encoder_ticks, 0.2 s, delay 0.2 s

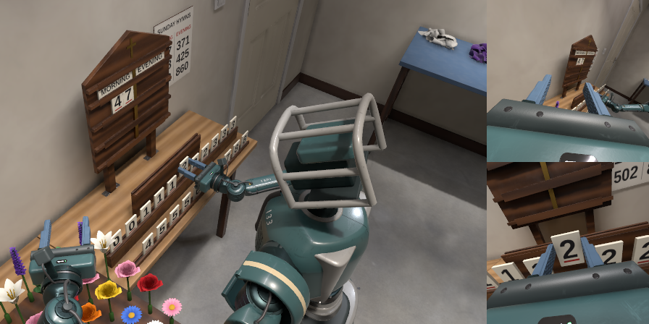R joints 15 47 -49 106 -57 -46 -76, 547 -252 139, 100 -1 -1, -1 -100 0, 49. L joints 103 97 -89 110 -18 37 -65, 461 334 478, 67 -74 -3, -74 -67 0, 62. Torso joints 362. Base. Camera -33 686 1212, 27 -68 -68, -87 -47 13
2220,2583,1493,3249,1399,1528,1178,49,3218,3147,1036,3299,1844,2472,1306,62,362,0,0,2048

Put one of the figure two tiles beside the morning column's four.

2342,2566,1491,3345,1636,1462,953,43,3217,3147,1036,3299,1844,2472,1306,62,362,0,0,2048
